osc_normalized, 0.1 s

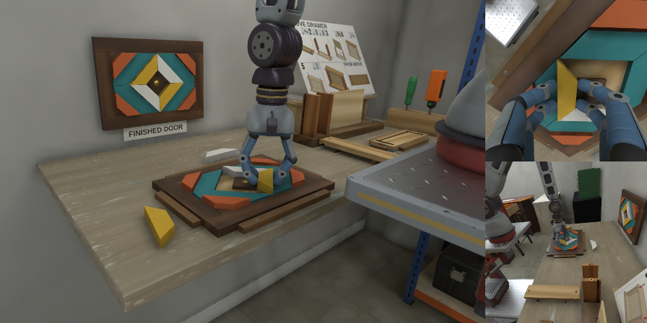R 590 85 34, 0 0 -100, 66 75 0, 29, tips 18 -20 147, 18 25 147, -18 23 147, -18 -23 147. Camera 158 526 287, 71 -62 -34, -64 -76 4

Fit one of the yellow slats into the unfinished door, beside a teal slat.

[0.000, 0.000, 0.000, 0.000, 0.000, 0.000, 0.38, 0.000, -0.014, -0.006, 0.000, 0.000, 0.000, 0.000, 0.000, 0.000, 0.000, 0.000, 0.000]
